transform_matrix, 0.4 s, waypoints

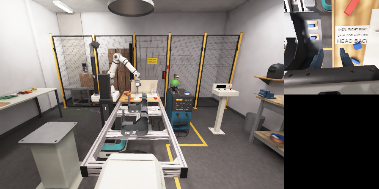R -111 -437 193, -1 -1 -100, 100 7 -1, 43. Base. Camera -1690 -531 638, 96 2 -30, 2 -100 0
matrix: -0.075 0.997 -0.010 -0.111 0.997 0.075 -0.010 -0.437 -0.009 -0.010 -1.000 0.193; gripper: 0.043
base: 0.000 0.000 0.000

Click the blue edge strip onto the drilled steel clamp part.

matrix: -0.145 0.989 -0.006 -0.014 0.989 0.145 -0.011 -0.477 -0.010 -0.008 -1.000 0.301
